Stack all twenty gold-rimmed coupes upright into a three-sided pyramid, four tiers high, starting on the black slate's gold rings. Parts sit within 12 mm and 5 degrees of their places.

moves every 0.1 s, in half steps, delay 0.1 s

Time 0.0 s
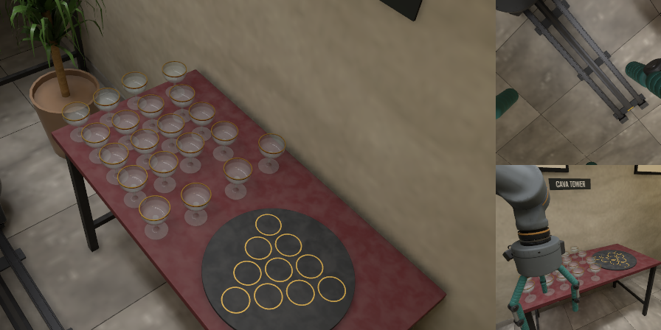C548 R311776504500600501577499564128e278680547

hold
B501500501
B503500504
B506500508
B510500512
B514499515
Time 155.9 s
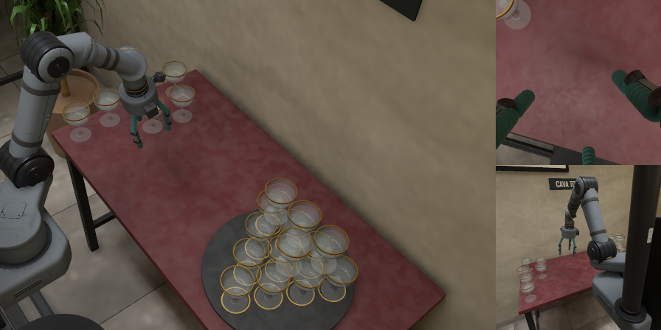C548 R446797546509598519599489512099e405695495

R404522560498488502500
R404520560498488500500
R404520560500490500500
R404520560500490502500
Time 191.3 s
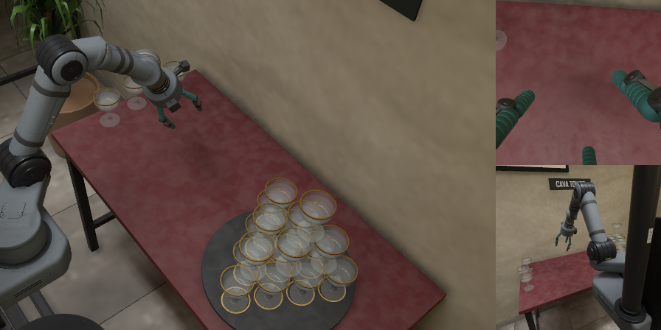C548 R468793567526587543596474495098e411700501

R433532585500482500500
R433530585502482500500
R435530584502482500500
R435530586502482500500
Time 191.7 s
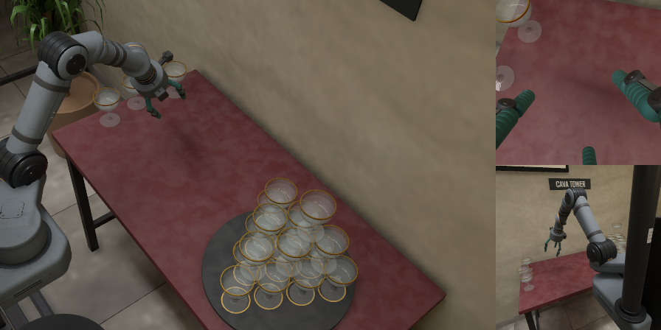C548 R456799583520587546597474506098e409704509

R433532587502482500500
R433532585502482500500
R433530585502484500500
R435530584502486500500
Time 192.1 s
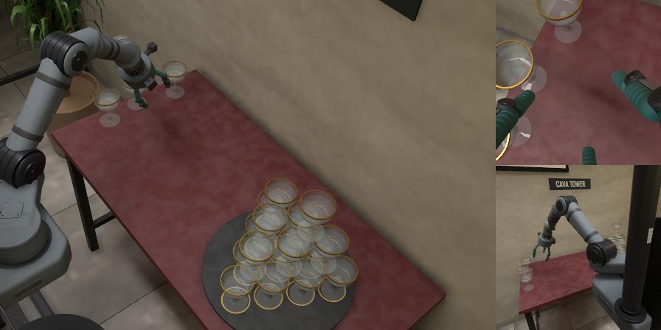C548 R442806601514587548595475519098e406712521

R435530584502488500500
R441528578502492500500
R447526572502496500500
R458520556
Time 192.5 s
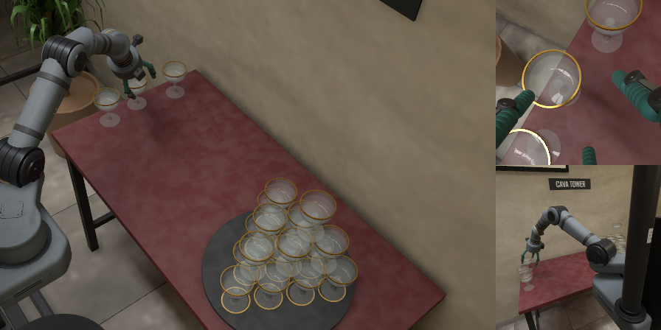C548 R427813621510587548593475526098e400726535

R471514541
R487506522
hold
hold
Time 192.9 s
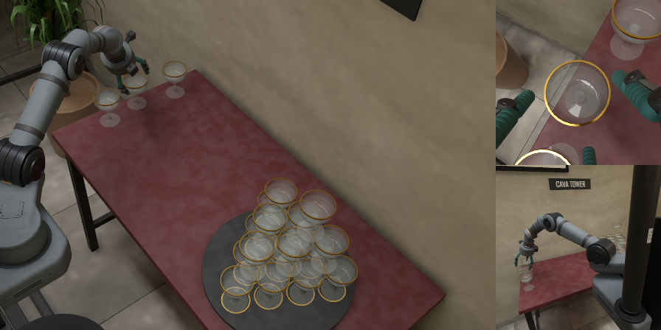C548 R423815626510587549593475526098e398731538

hold
R503520514500500500504
R505540526
R507548530
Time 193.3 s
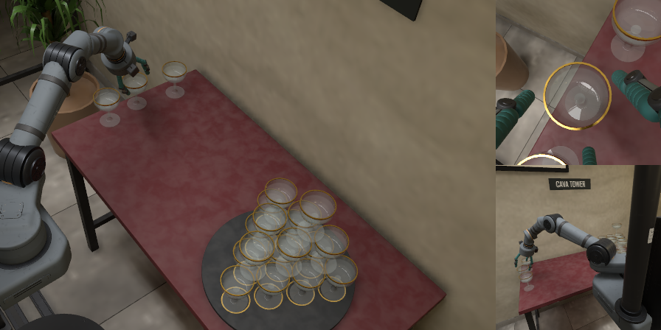C548 R423819629510587548593475526102e399736540

R505538526
R503526518
R502518512
R502510506
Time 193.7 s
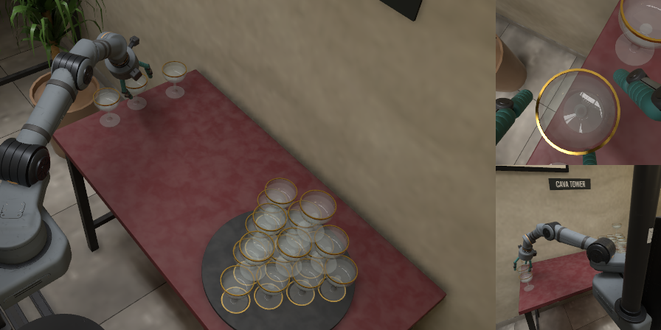C548 R424826633510587549593475526102e401744543

hold
hold
hold
R500500500500500500475
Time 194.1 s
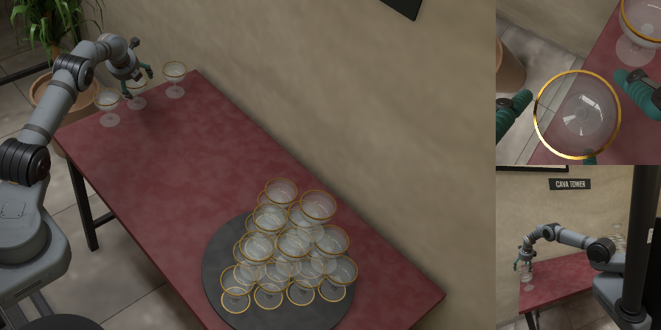C548 R424826633510587549593474526102e401745543

hold
hold
hold
hold
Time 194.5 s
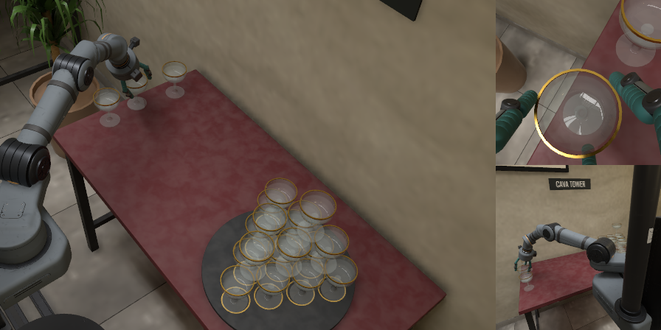C548 R424826633510587549593474526092e401745543

hold
hold
hold
R500496500
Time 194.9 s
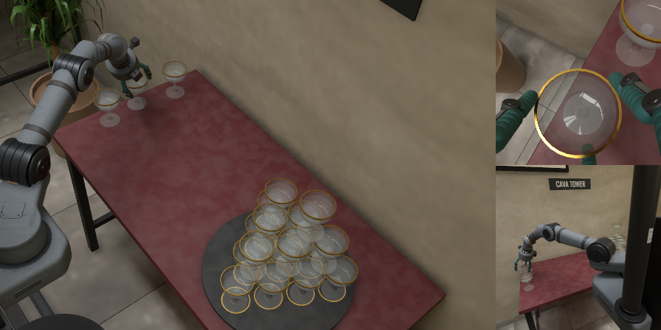C548 R424826633510587549593474526091e401745543

R502476500
R504450496
R519430475
R534426453
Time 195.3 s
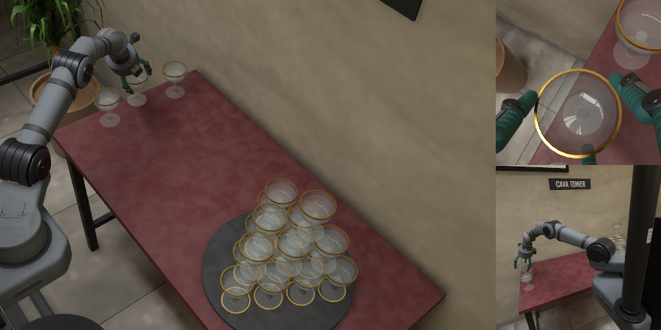C548 R426817631510587549593474526091e401737541

R551436430500502502500
R561450418498504502500
R565460412498508500500
R565464412498510500500e516444443
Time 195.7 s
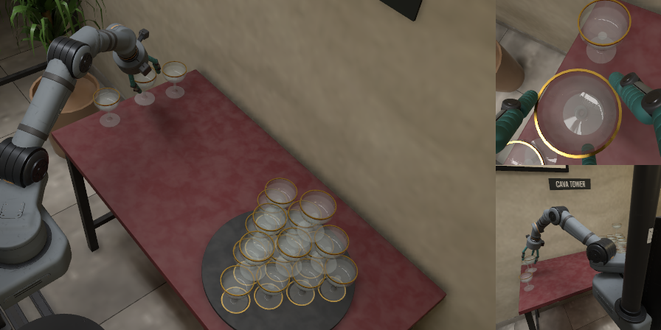C548 R436806617511586550594475524091e405723532

R565466410498510500500e516452443
R567468409498510500500
R567468409498510500500
R569468409498510500500
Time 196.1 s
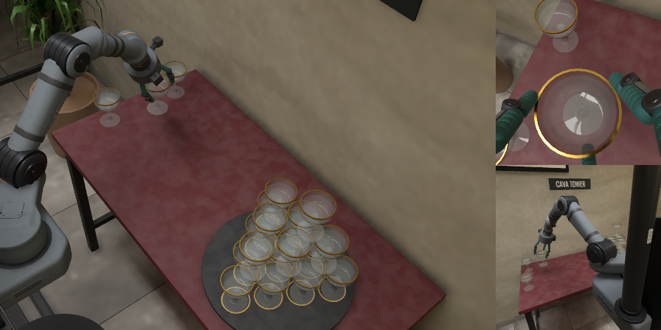C548 R449799598515586549595474516091e408712520

R567468409498510500500
R567468409498510502500
R567468409498510502500
R569468407498510500500
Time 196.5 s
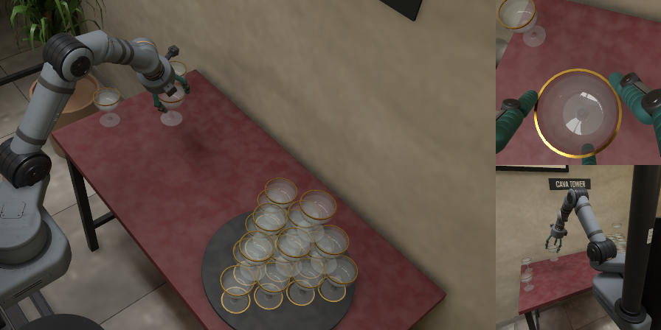C548 R465791576518586547596475509091e413702505

R569468407498510500500
R567466409498510500500
R567468409498510500500
R567468409500510500500
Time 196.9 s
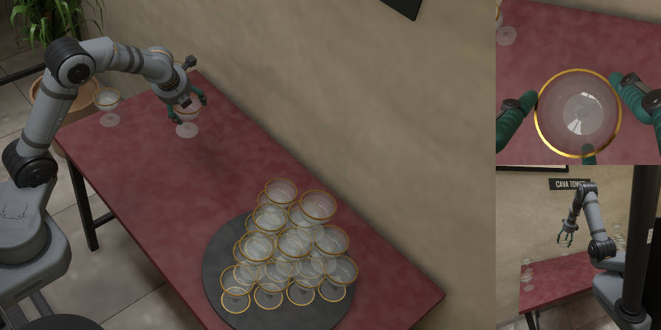C548 R479784557522587545597474502091e417698494

R567468409500512500500
R567466409500510500500
R567466411498510500500
R565468412500510500500
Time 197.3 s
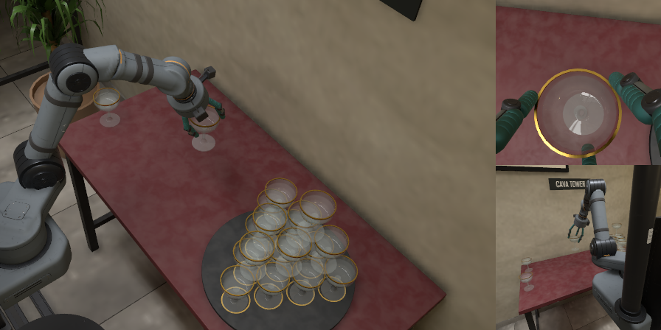C548 R492777537525587543597475495091e422695485

R565468412500510500500
R565466412500510500500
R565468412500510500500
R565468412500510500500
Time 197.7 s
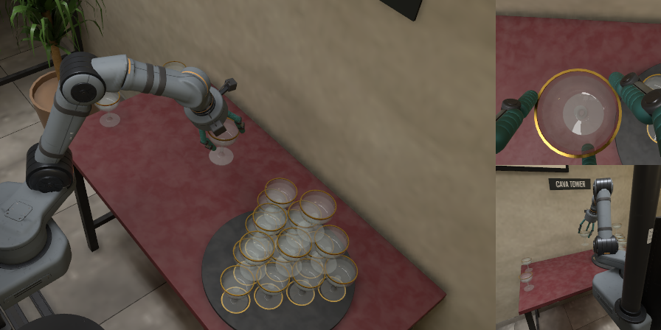C548 R504771520528587542596475488091e427695479

R565468412500510500500
R565468412500510500500
R567468411500510500500
R567468411500510500500
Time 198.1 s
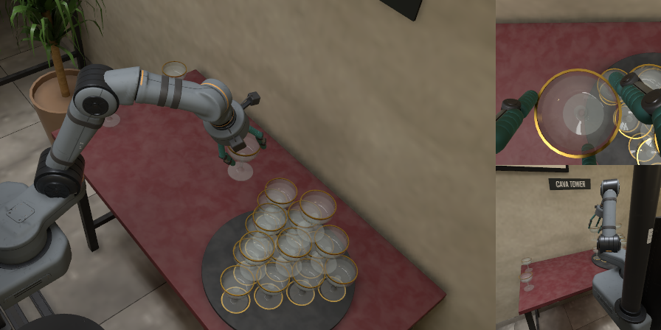C548 R518764501530587539595475482091e436696471

R569472413500510498500
R573476419502508498500
R576486433
R574498447500502498500
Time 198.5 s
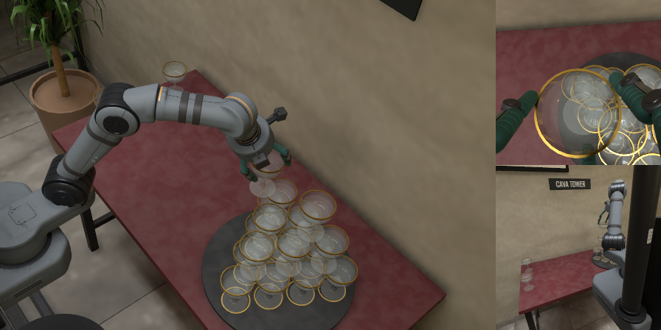C548 R535758481532587537594476476091e453700458

R561510472500502498500
R542514490
R522508501
hold
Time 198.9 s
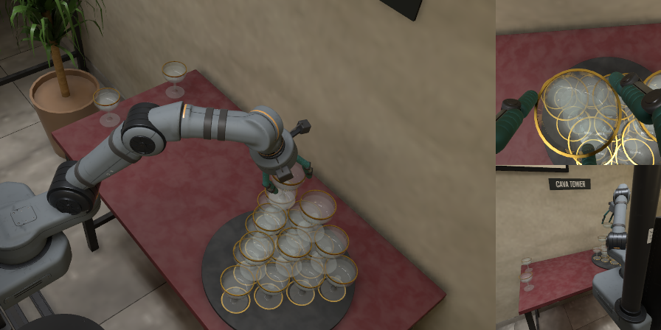C548 R545760477533587537594475476091e463706454

hold
hold
R504510494
R507520486502500498500
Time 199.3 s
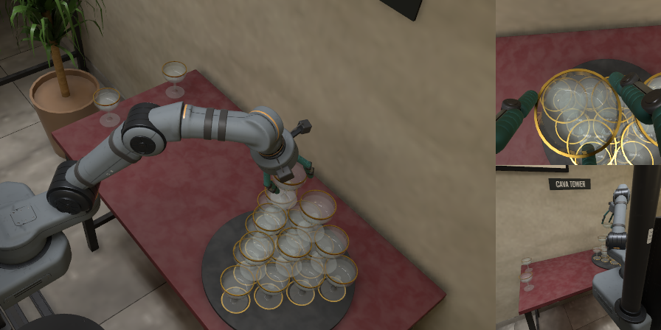C548 R545761477533587537594475475091e463706454

R507522486
R504518492
R500514498
R500510500
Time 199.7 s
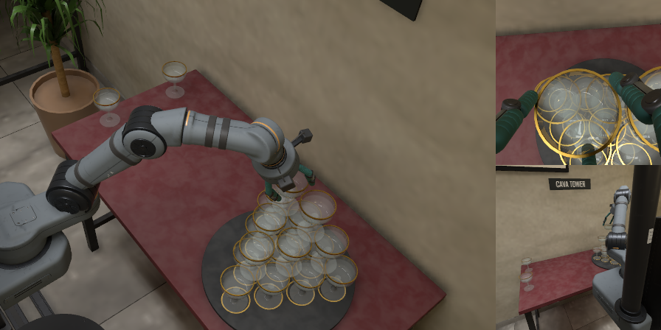C548 R546765475534586538593474475091e463706453

hold
hold
R500502498500500500510
R500502498500500500507
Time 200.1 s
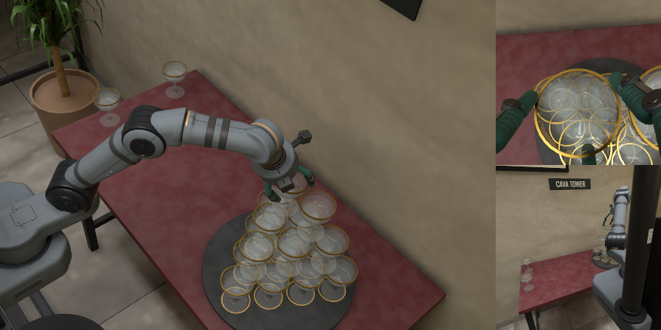C548 R546765475534586538593474475092e463706454

hold
R500500502
R496488496
R487468486
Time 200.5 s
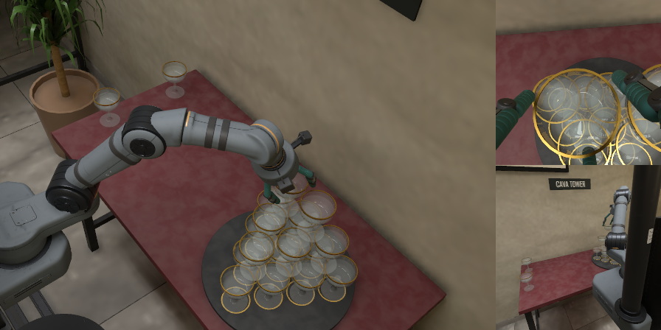C548 R546765474534586538593474475098e462706453

R469450485
R446444494
R427458519
R418488547498498502500e424470545
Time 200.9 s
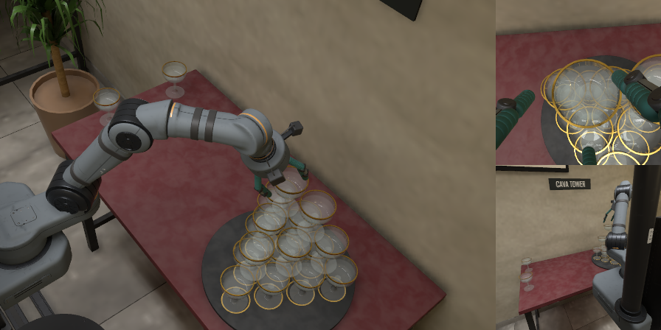C548 R535755474535586538593473475098e452699454

R414516569496494504500
R417530577496494504500
R421534575496494504500
R421534573496492504500
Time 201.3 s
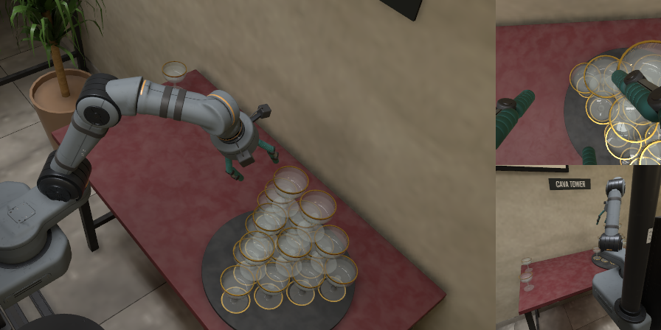C548 R520759487533587538594474478098e439695463

R421536575496492504500
R421536577498494504500
R423534575496494504500
R423534575496492502500
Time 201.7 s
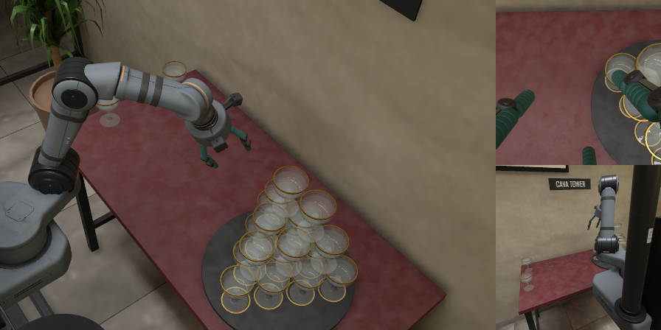C548 R503766504529588538596476483098e426693472

R423536575496492502500
R421534575496494502500
R421534575498494504500
R423534575498492504500
